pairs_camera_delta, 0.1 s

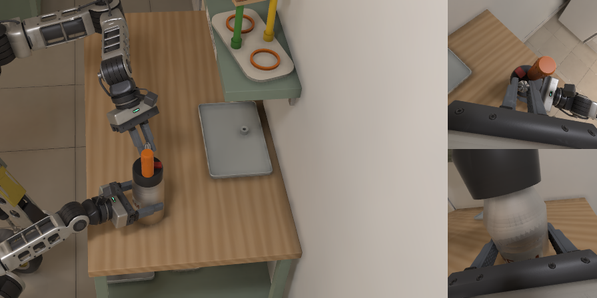R -190 118 1755, 83 -23 51, 52 66 -55, 81. L -187 0 1652, 30 88 36, -76 45 -47, 17. Camera 1475, 7 -67 -74

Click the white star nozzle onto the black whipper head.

R: rotation rx=-0.1 ry=-0.3 rz=+0.2 grip=-10 | L: position x=+1 y=+8 z=+9 rotation rx=+0.4 ry=-0.2 rz=+0.2 grip=-17
